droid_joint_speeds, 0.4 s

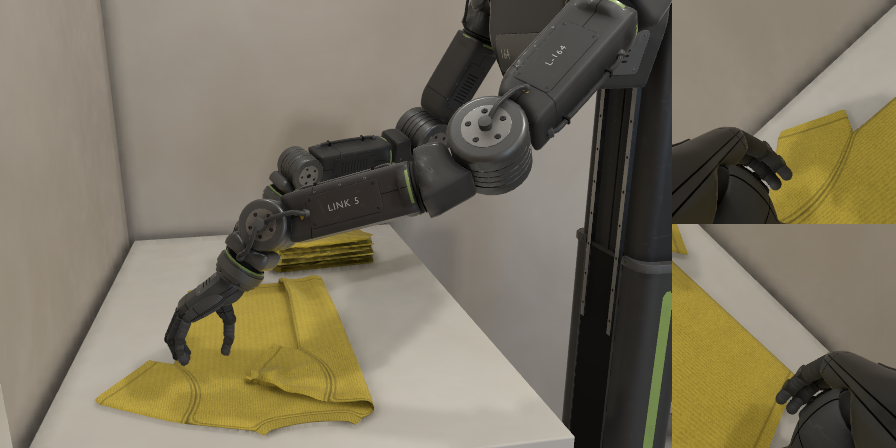R joints 22 14 -29 74 5 -54 28, 577 -156 65, 0 0 -100, 100 1 0, 40, tips 12 13 105, 18 66 105, 3 66 105, -10 66 102, -23 68 92. L joints 43 17 -49 46 25 -39 30, 654 195 65, 0 -1 -100, -100 0 0, 40, tips 12 -13 105, 18 -66 105, 3 -66 105, -10 -66 102, -23 -68 92. Torso joints 870. Base. Camera 590 984 464, -15 -95 -28, -99 16 -2

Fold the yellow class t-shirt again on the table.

[0.00, 0.00, 0.00, 0.01, 0.00, -0.01, 0.00, 0.51, 0.000, 0.000, 0.000, 0.000, 0.000, 0.000, 0.000, 0.000, 0.000, 0.000, 0.000, 0.000, 0.000, 0.000, 0.000, 0.00, 0.00, 0.00, 0.00, 0.00, 0.00, 0.00, 0.50, 0.000, 0.000, 0.000, 0.000, 0.000, 0.000, 0.000, 0.000, 0.000, 0.000, 0.000, 0.000, 0.000, 0.000, 0.000, 0.000, 0.000, 0.000, 0.000]
